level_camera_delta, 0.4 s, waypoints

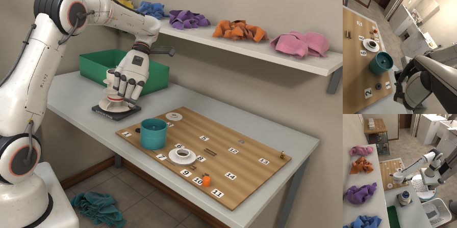R -107 459 965, -20 98 -2, -4 -3 -100, 0, tips 24 51 155, 26 80 157, 9 64 90, -15 61 80, -31 59 73. Base. Camera 572, 4 44 90, 100 -8 0

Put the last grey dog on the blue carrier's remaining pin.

R492473529500449500500t501505498i500496498m500500500r500500500l501500500 B500500500
